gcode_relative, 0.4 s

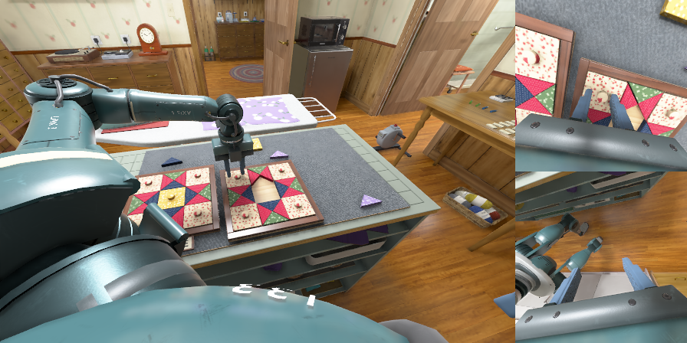R 374 -184 175, -19 13 -97, 81 -55 -23, 75. L 401 386 53, 1 0 -100, 81 -58 0, 33. Base. Head 38 43. Camera 94 51 470, 57 46 -68, 62 -78 0

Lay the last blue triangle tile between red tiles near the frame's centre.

T2 G91 G1 X-20.4 Y70.6 Z9.3 A-0.1 B0.1 C25.3 S50.4
